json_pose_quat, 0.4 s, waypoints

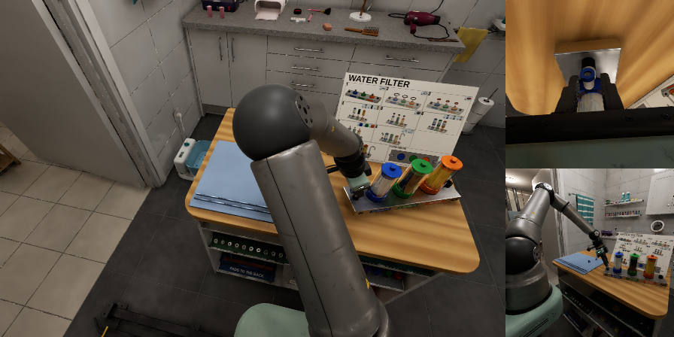R 516 -54 77, 16 -41 -90, 93 37 -1, 28. Base. Camera 8 167 712, 63 14 -77, 22 -98 0
{"arm": {"position": [0.516, -0.054, 0.077], "rotation": [0.184, 0.548, 0.806, -0.129], "gripper": 0.028}, "base": [0.000, 0.000, 0.000]}

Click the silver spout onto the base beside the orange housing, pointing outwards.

{"arm": {"position": [0.533, -0.029, 0.148], "rotation": [0.144, 0.590, 0.789, -0.090]}}
